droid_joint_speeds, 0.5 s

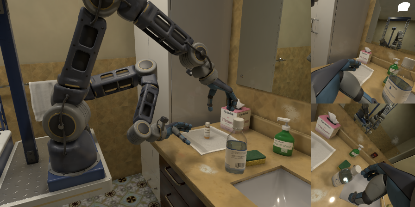R joints 19 16 10 113 -22 16 24, 707 -222 270, 0 0 -100, 97 -26 0, 55, tips 12 5 104, 17 73 105, 4 73 105, -11 73 102. L joints 1 75 60 129 31 -115 27, 638 -135 142, 79 -48 -39, -56 -82 -11, 81, tips 12 21 98, 17 -99 98, 4 -100 100, -11 -100 97. Torso joints 549. Camera 208 -820 519, 37 88 -29, 92 -39 -3

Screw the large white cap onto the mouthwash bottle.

done
